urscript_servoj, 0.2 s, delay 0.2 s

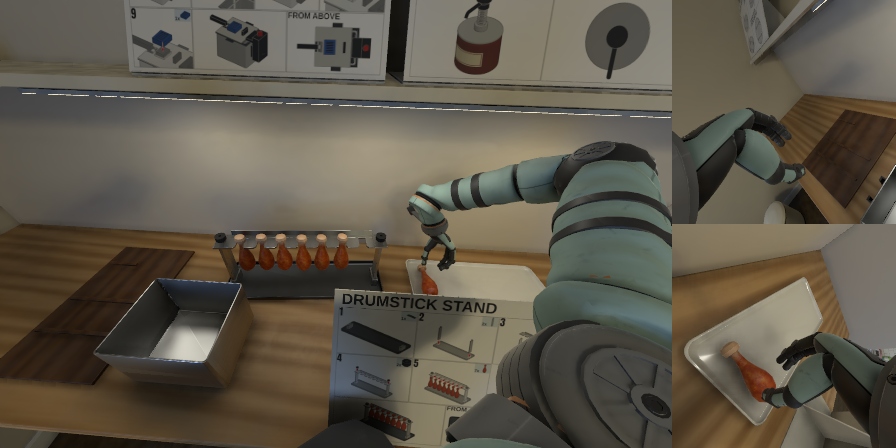R joints 96 86 -125 94 -109 95 -77, 354 -501 976, -12 31 -94, -50 -84 -21, 38, tips 13 14 105, 20 64 106, 6 64 106. L joints 127 82 -96 121 -142 113 -111, 462 273 1287, 25 3 -97, -71 -68 -20, 36, tips 13 -15 104, 20 -64 105, 5 -64 105. Torso joints 325. Base. Head -27 36. Camera 97 -41 1467, 69 -37 -62, -45 -89 2
servoj([1.6738, 1.5071, -2.1797, 1.6325, -1.9040, 1.6620, -1.3412]) # right
rq_move(135) # right
set_thumb([0.013, 0.014, 0.105]) # right
set_index([0.020, 0.064, 0.106]) # right
set_middle([0.006, 0.064, 0.106]) # right
servoj([2.2087, 1.4248, -1.6740, 2.1178, -2.4864, 1.9806, -1.9358]) # left
rq_move(141) # left
set_thumb([0.013, -0.015, 0.104]) # left
set_index([0.020, -0.064, 0.105]) # left
set_middle([0.005, -0.064, 0.105]) # left
set_torso([0.325])
set_base([0.000, 0.000, 0.0000])
set_head([-0.4699, 0.6272])

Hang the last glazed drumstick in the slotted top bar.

servoj([1.6409, 1.4905, -2.1706, 1.6239, -1.8944, 1.6318, -1.3206]) # right
rq_move(134) # right
set_index([0.020, 0.065, 0.106]) # right
set_middle([0.005, -0.063, 0.105]) # left
set_base([0.000, 0.000, 0.0002])
